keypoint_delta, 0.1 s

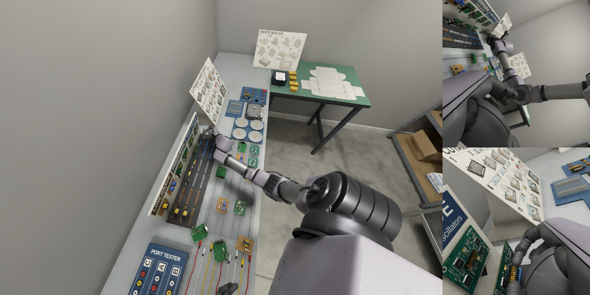R -107 734 568, -79 57 21, 34 13 93, 11, tips 15 28 109, 22 62 110, 5 45 63, -12 43 56, -28 40 51. L 50 570 -164, 92 -22 32, 28 -19 -94, 96, tips 15 12 123, 26 -105 124, 5 -106 125, -16 -106 122, -40 -102 103. Base. Head -57 57. Camera 805, 0 84 54, 100 0 0

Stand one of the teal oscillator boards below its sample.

R501502497503501510496498490t502511495i499489494m500500501r500500501l500500500 L501500497499500501499500501t500500500 B509489500
